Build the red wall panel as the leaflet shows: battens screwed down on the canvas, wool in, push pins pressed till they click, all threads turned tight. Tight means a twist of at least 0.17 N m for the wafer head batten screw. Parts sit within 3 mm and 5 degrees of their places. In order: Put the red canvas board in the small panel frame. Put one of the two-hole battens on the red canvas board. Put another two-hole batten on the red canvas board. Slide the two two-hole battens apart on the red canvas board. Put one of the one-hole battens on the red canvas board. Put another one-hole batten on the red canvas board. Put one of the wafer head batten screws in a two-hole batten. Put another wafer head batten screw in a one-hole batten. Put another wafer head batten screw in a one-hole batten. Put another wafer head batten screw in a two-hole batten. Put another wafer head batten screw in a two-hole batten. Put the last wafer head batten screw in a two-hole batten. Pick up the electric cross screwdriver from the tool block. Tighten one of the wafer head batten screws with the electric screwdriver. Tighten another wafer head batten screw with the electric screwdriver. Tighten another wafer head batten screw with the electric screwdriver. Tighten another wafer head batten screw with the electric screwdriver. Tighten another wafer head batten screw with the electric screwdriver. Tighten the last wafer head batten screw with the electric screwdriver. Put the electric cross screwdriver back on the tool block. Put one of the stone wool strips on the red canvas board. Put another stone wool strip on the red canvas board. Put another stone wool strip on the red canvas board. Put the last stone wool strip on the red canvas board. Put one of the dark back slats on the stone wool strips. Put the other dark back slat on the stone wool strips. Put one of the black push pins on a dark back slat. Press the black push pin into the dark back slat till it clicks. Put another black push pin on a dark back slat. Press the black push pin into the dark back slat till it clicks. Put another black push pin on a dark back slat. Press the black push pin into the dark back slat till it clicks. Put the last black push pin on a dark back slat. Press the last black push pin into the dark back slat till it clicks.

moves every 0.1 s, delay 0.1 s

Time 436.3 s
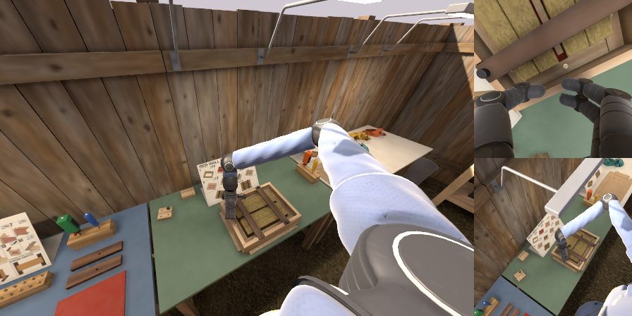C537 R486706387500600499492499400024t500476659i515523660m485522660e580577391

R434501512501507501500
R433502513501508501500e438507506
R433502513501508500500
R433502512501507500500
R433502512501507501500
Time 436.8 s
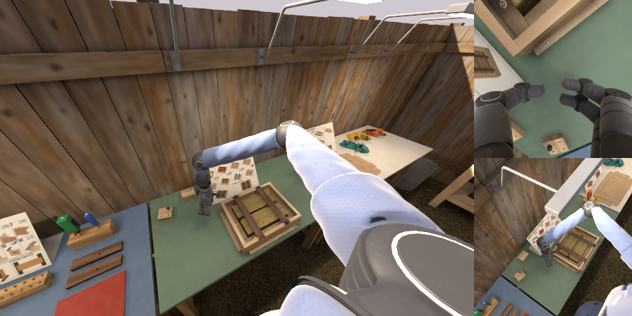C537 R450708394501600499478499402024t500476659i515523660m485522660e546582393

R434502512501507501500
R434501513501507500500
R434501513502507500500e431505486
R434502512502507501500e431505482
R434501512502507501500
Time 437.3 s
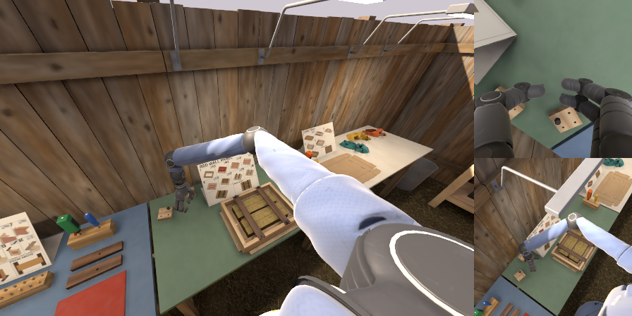C537 R415710401501600499466499406024t500476659i515523660m485522660e511585386

R442501511502507501500
R449501510501506501500
R463504508501504500500
R477509504502502500500
R489512502502501501500
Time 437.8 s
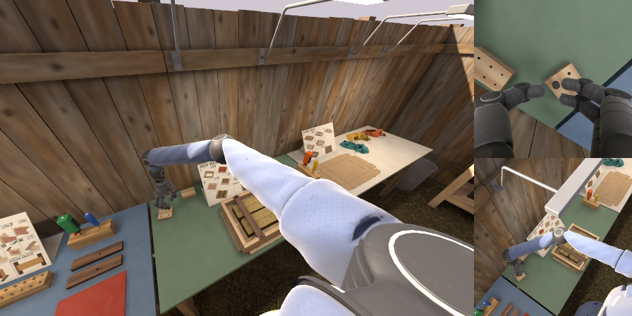C537 R390712407501600499456499410024t500476659i515523660m485522660e484589374

R497510501
R500506500
R501502499501500500500
hold
hold
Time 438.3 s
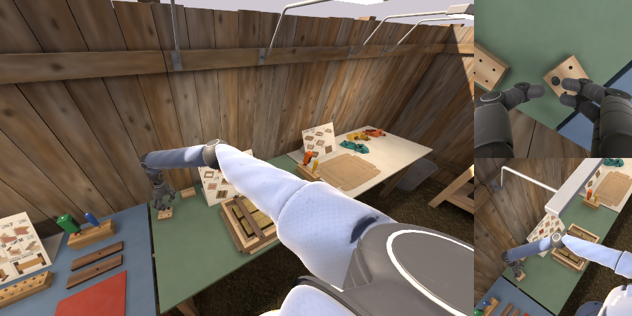C537 R388716407500600500455500410024t500476659i515523660m485522660e483591372

hold
hold
hold
R501498498
hold
hold
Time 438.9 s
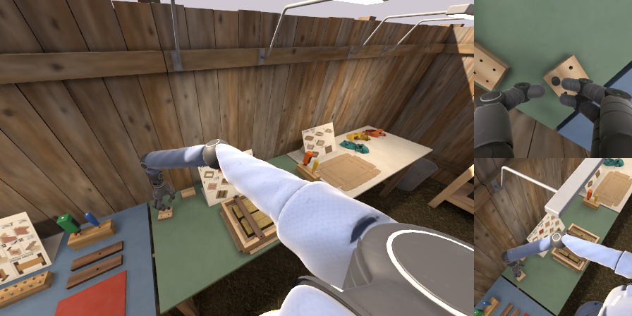C537 R388716407500600500455500410024t500476659i515523660m485522660e484591373

hold
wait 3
R501506499
R502513499
R502518498
R502517498
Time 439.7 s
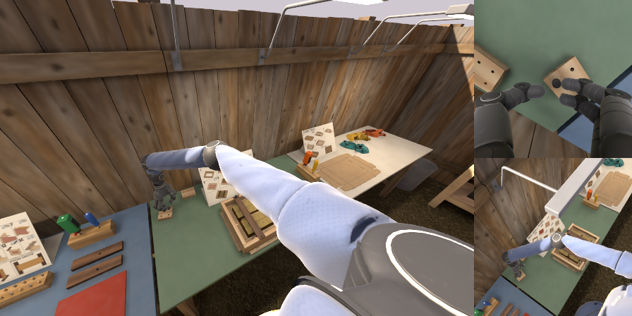C537 R388721407500600500455500410024t500476659i515523660m485522660e483594371

R502514498
R501510499
R500507499
R501505499
hold
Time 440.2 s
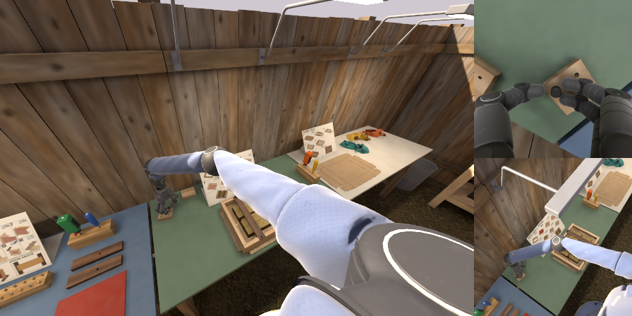C537 R389727407500600500455500410024t500476659i515523660m485522660e481597369

R500500498
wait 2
Rt500504500i500496500m500496500
hold
Rt500504500i500495500m500496500
Rt500503500i500496500m500496500
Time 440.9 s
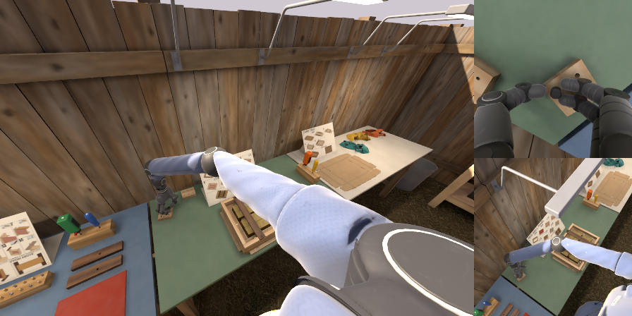C537 R389727407500600500455500410018t500479658i515519660m485519660e481597369

Rt500503500i500496500m500500501
Rt500503500i500496500
Rt500503500i500496500
Rt500504500i500496500
Rt500504500i500496500m500501500
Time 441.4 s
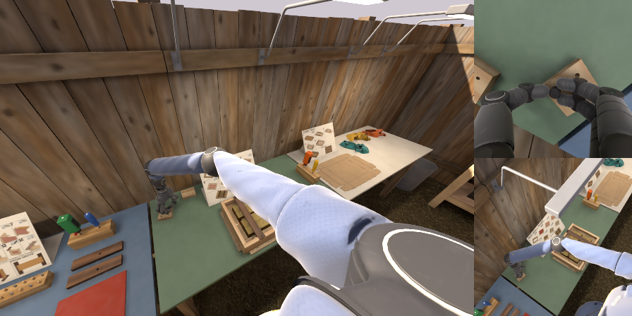C537 R389727407500600500455500410010t500483658i515514660m485518660e481597370

Rt500498500i500496500
Ri500495500
Ri500495500
Rt500502500i500500499m500499500
Rt500505498i500500499m500498499
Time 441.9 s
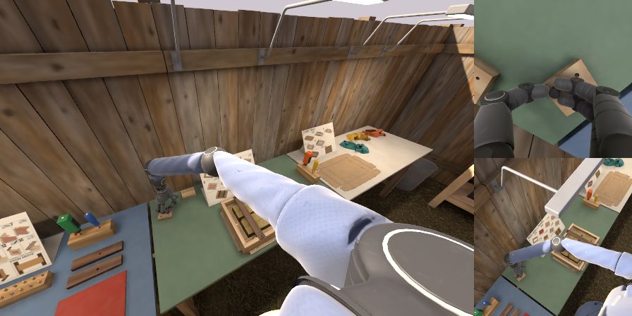C537 R389727407500600500455500410009t500482658i515509660m485518660e481597370

Rt500506497i500499498m500496498
Ri500497499
Rt500504499i500497499m500496499
Rt500502500i500499500m500497500
hold
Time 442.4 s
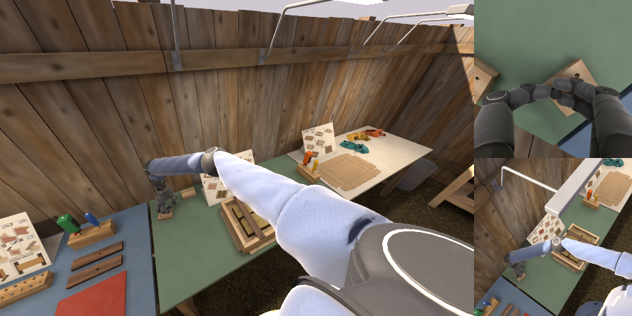C537 R389728407500600500455500410005t500485657i515508659m485518659e481598369

Ri500499499m500496499
Rt500503499i500498499
R501498499m500495498
R501493499
R500486498
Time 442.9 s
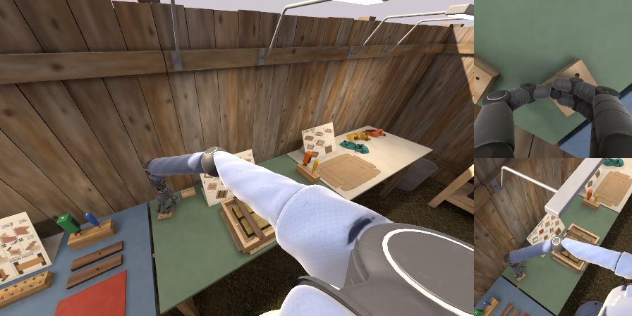C537 R389727407500600500455500410005t500485658i515508659m485518660e482597370

R500478498i500499500m500496499
R504473496
R517472488
R531473480i500498499m500495498e541485525
R543474473e553486527
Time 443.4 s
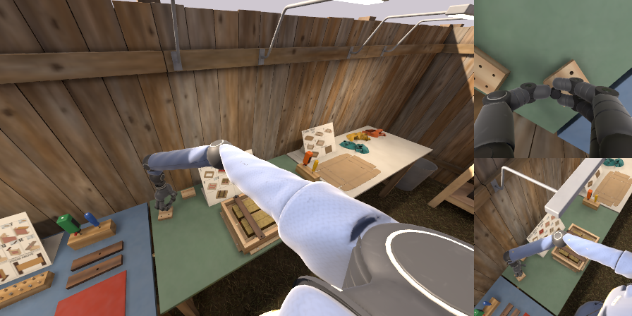C537 R394716404500600501455501410005t500485658i515509659m485518660e496590379

R550473470t500504498m500494497e557487525
R556477469e558485522
R560481470i500497498e556477520
R562488472e557482516
R565494474i500497499
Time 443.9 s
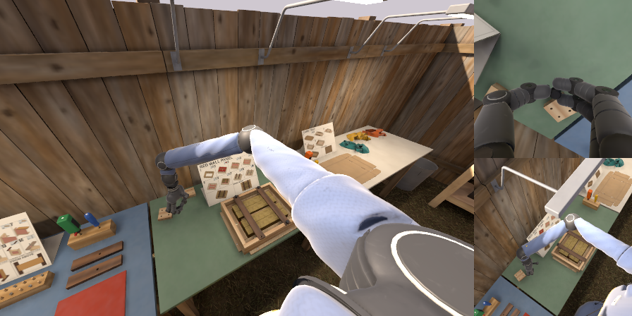C537 R425703389499600502455501410005t500486658i515508659m485518660e527579392

R566497477
R567499477
R566499477
R566499477e561496499
R566499477
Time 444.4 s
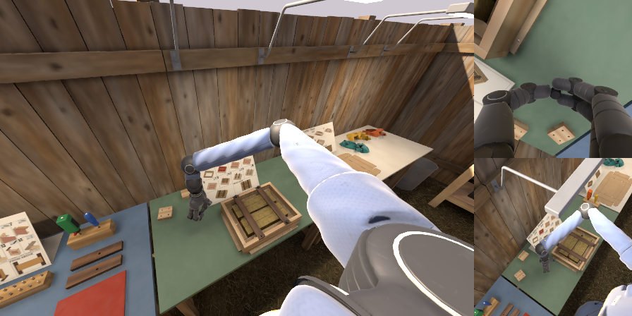C537 R456702378499600501455501410004t500486658i515507659m485518660e559578394

R566498477
R567499476
R567498477
R565498477e563494484
R565498477t500504499i500499500
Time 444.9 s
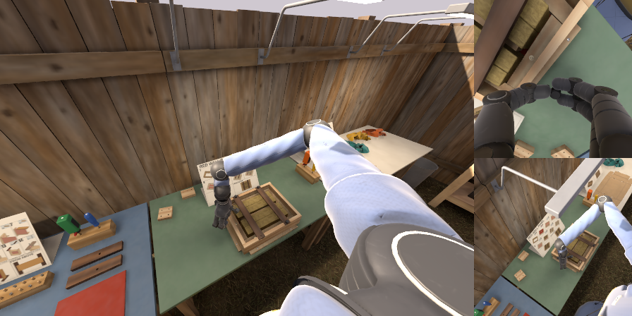C537 R491702367499600501455500410004t500486658i515507659m485518660e592577388

R563498478m500493497
R563498478m500494497
R556498480
R549498482t500503499i500499499m500495497
R537499486e539493477
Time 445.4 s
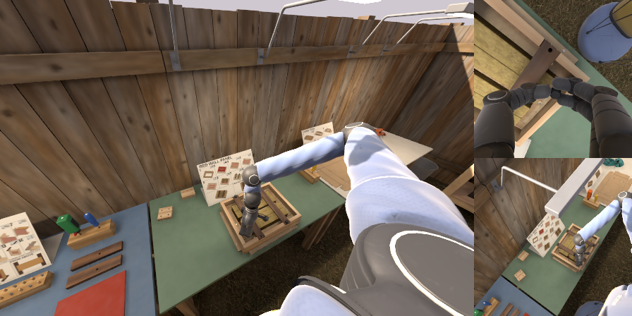C537 R522701357499600501456500410004t500486658i515508660m485518660e623574374

R526502490
R514504495
R506506497
hold
R500501498
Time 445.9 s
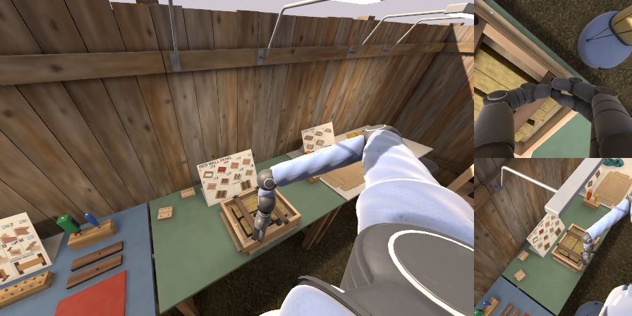C537 R533704354500600500456500410005t500485658i515508659m485518660e630574370

hold
hold
hold
hold
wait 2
R498498499
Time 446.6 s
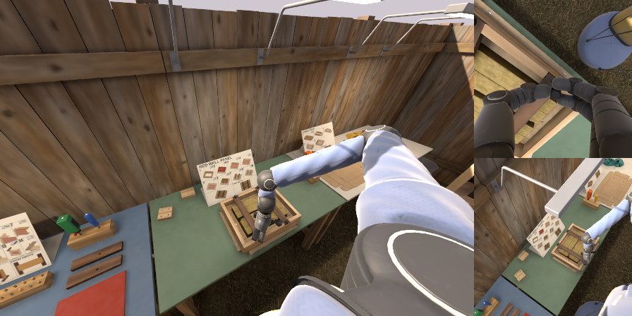C537 R533704354500600500456500410005t500485658i515508659m485518660e630574370

hold
hold
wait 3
R502503499
R504507499
R504508499
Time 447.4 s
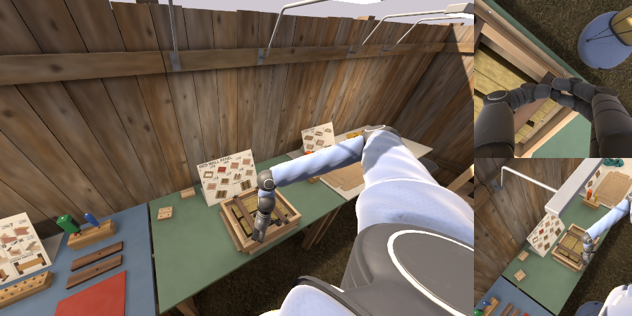C537 R533705354500600500456500410005t500485658i515508659m485518660e630575370

R502506500
R501504499
R500504499
R499505499
R499506499
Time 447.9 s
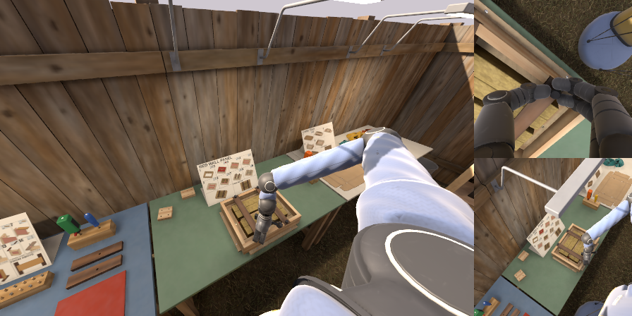C537 R534709354500600500456500410004t500486658i515507659m485517659e630576369

R500507498
R501507498t500504498m500495499
Rt500505497
Rt500504498i500499499
Ri500499500m500499501
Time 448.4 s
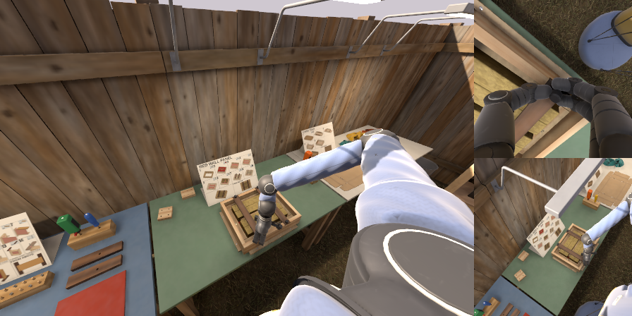C537 R534712354500600500455500410000t500489656i515507659m485513658e630578369

Rt500499501i500500501m500501502
R499499499t500502503i500500502m500498503
R499500499t500502502
Rm500496500
Rm500495500
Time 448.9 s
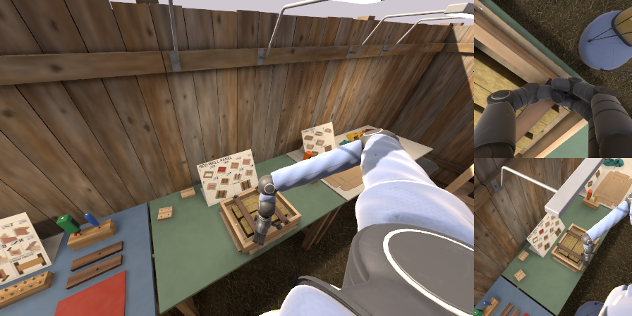C537 R534712354500600500456500410000t500491658i515507660m485511660e630578369

Rt500501499i500498499m500499499
Rt500503498i500497498m500498498
Rt500505497i500496498m500497498
Ri500496498
Rm500498499
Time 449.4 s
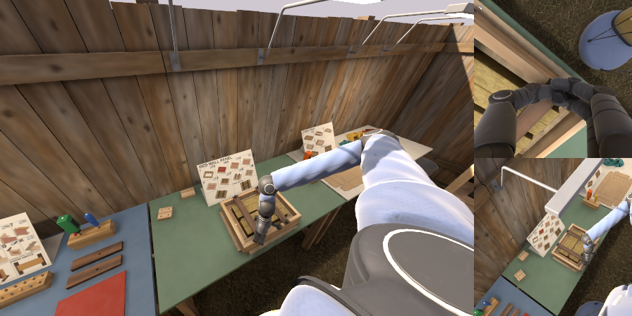C537 R534712354500600500455500410000t500493657i515505659m485508659e630578369

hold
R500495498
R499491498
R499488499
R498487499
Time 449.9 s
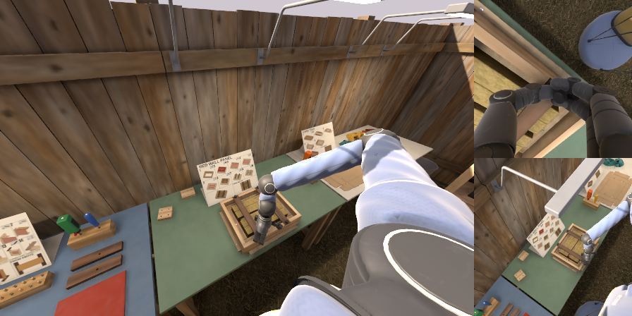C537 R534710354500600500456500410000t500493657i515505659m485507658e630577369

R493487500
R487489500e490494508
R479493500e482498513
R474497500
R470500500
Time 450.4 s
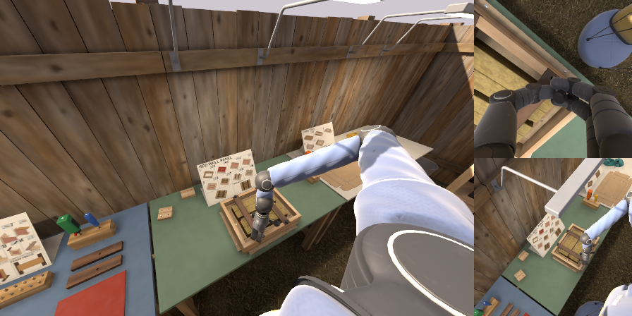C537 R527705355500600500456500410000t500493657i515505659m485507658e622576374

R470500500
R470500500
R470500500
R469500501e471502514
R469499501
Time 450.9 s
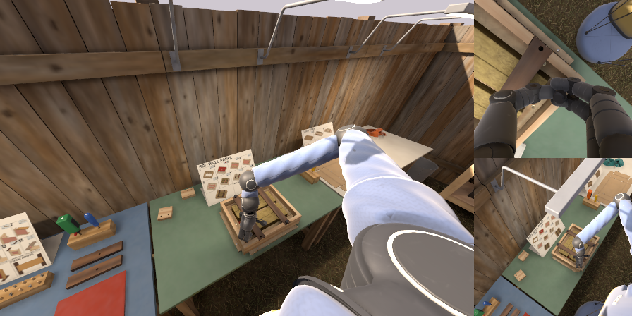C537 R512706355500600500455500410000t500493657i515505659m485507658e606579383

R470499501
R470500500
R470500500
R470500500
R470500501
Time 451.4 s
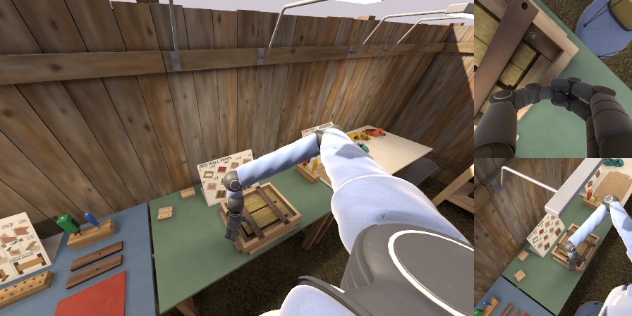C537 R497707356500600500456500410000t500493657i515505659m485507658e589581388

R470500500
R470500500e471500507
R470500500e472501506
R470499501e473504504
R470499501e475503504
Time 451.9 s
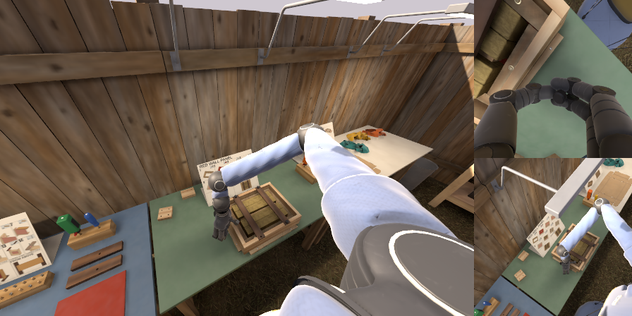C537 R481707357500600500455500410000t500493657i515505659m485507658e573583391

R470500501
R470500500
R470500500
R469499500
R469499501
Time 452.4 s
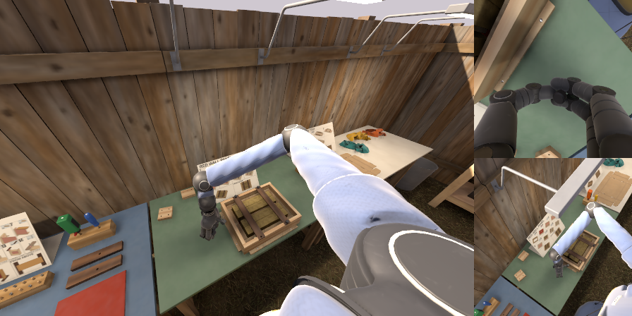C537 R465708358500600500456500410000t500493657i515505659m485507658e557584393

R470500500
R471501500
R471501500
R473504501e477502499
R477509500
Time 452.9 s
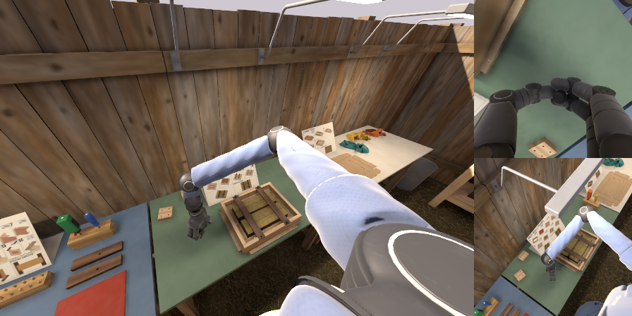C537 R449709359500600500456500410000t500494657i515505659m485507658e543586392

R482514500
R489518499
R494519499
R498518499
R499517499
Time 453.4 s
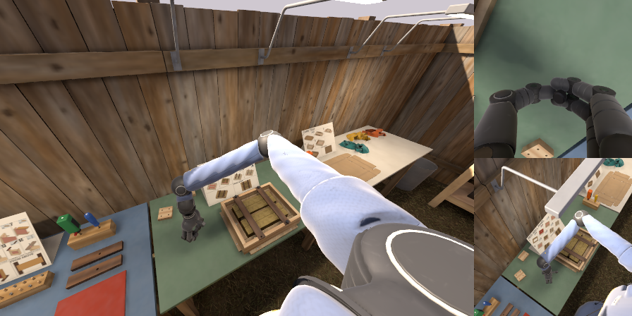C537 R443718359500600500456500410000t500494657i515505659m485507658e537592390

R499515499
R500512498
R500511498
R500510499
R499509499
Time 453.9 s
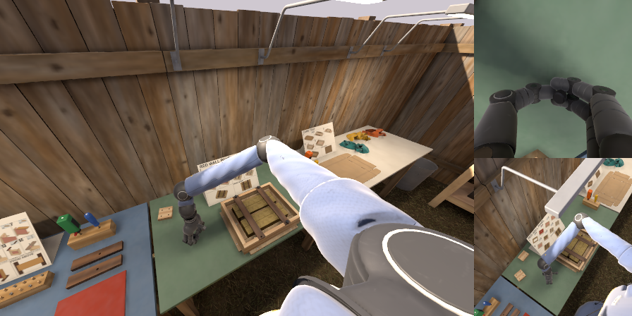C537 R443726359500600500455500410000t500494657i515505659m485507658e537597389

R499507499
R500505499
R500505499
R500505499
R500503499e499500500
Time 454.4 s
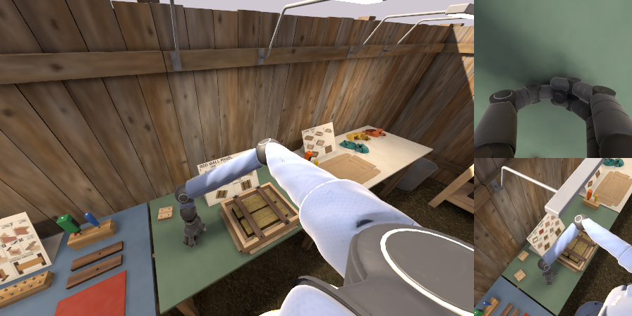C537 R443730359500600500456500410000t500494657i515505659m485507658e537599388

R500502499
hold
hold
hold
Rt500502499i500499499m500500499
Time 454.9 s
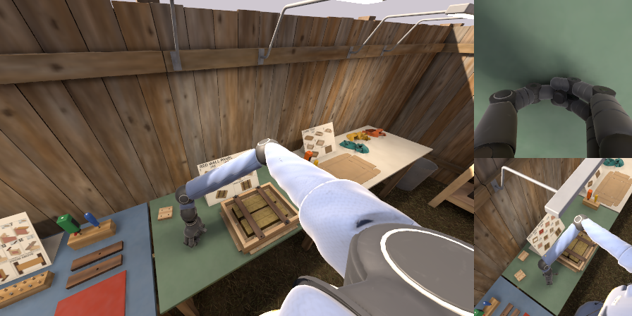C537 R443731359500600500455500410000t500494657i515505659m485507658e536599388

Rt500496500i500504500m500504501
Rt500490502i500510501m500508502
Rt500488502i500511501m500509502
Rt500492501
hold
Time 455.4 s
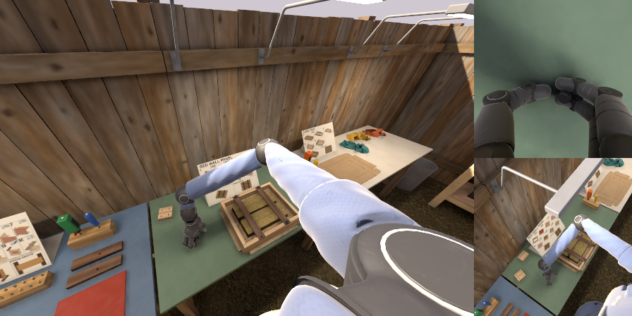C537 R443731359500600500455500410011t500483659i515515660m485516660e536599388

hold
hold
hold
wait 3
R500490498t500492500i500508500m500507500
R500482498t500484501i500516500m500516500
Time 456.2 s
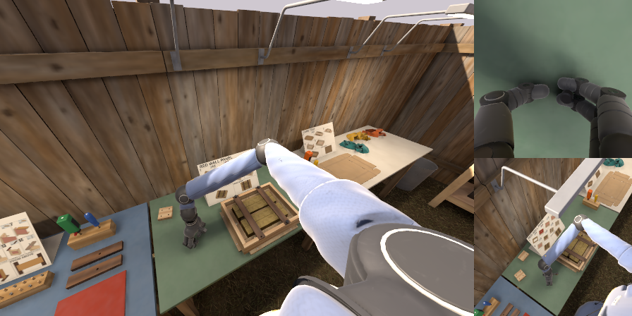C537 R443731359500600500455500410013t500482658i515517660m485517660e536598389

R499485499t500481506i500523510m500523510
Rt500479515i500524517m500525517
Rt500480516i500517514m500518514
Ri500509506
Rt500493504i500506503m500506503
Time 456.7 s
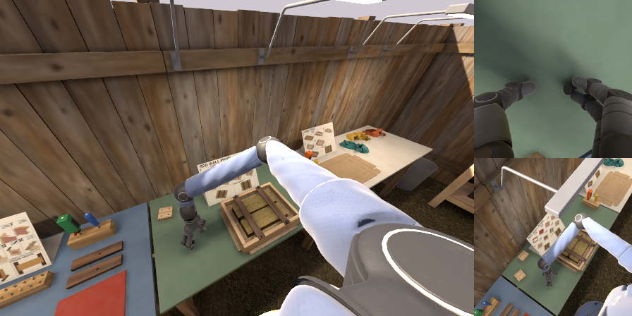C537 R443726359500600500455500410074t500451674i515548676m485548676e537596389

hold
Ri500503501m500502501
Rt500499500
hold
Rt500499500
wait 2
R500491499
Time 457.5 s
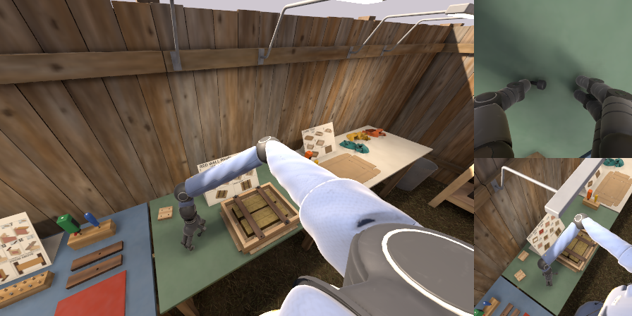C537 R443726359500600500455500410084t500446677i515552678m485553678e537596389

R500483499500501500500
R500481499500504500500
R500486499500508500500
R500492500500513500500
R500497501500517499500
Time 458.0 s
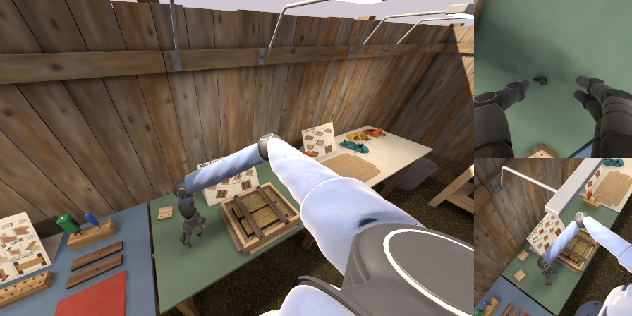C537 R443720360500600500443500418084t500446677i515552678m485553678e539594390

R501499501500519499500e502504499
R501499500500519500500
R501499500500519500500
R501499500500519500500
R500499501500519500500
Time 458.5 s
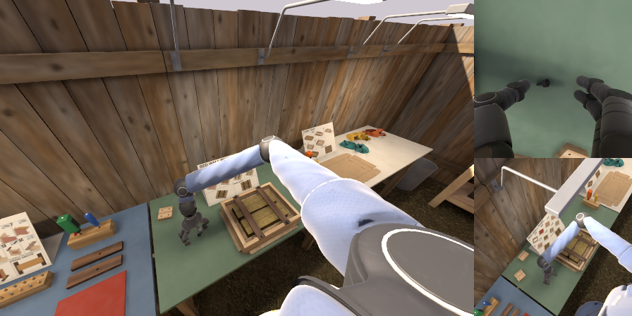C537 R444720360500600500418500443084t500446677i515552678m485553678e540597389

R500499500500519500500e503502500
R501499500501518500500e499494502
R501499500501518500500e497489503
R500498501500519500500
R501499500500518500500
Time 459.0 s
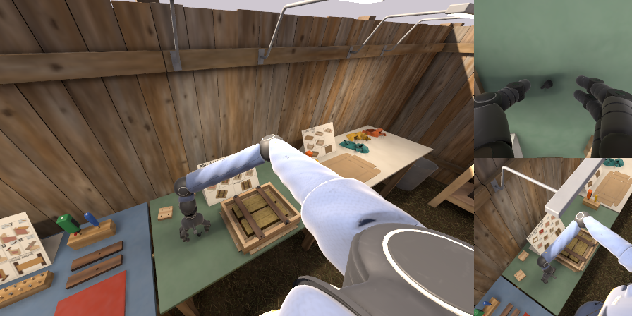C537 R444720361500600500403500474084t500446677i515552678m485553678e540594390

R501499500500518500500e504504499
R501499500500517500500
R500499501500514500500
R500499500500512500500
R500498500500509500500
